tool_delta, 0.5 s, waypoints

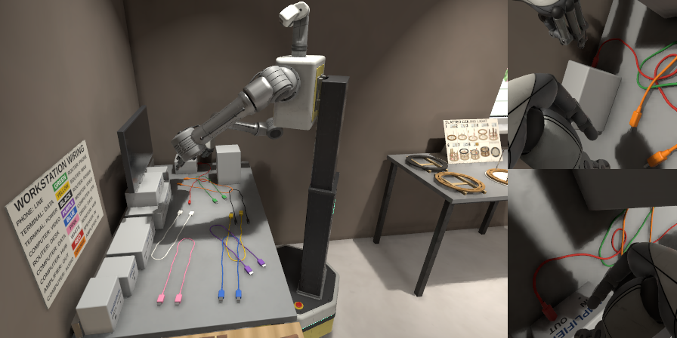R -306 660 1655, -62 68 39, 15 59 -79, 14, tips 15 29 134, 16 73 136, 7 47 80, -11 43 71. L -401 664 1452, -47 87 11, -23 0 -97, 14, tips 15 -30 134, 17 -72 135, 7 -47 80, -11 -43 71. Base. Camera 776, 1 42 91, 100 -1 0

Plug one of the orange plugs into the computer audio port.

R500500500500500500501t500500500i500499500m500500500r500500500 L526512548508492514499t500501500i500501500m500500500r500500500 B500500500
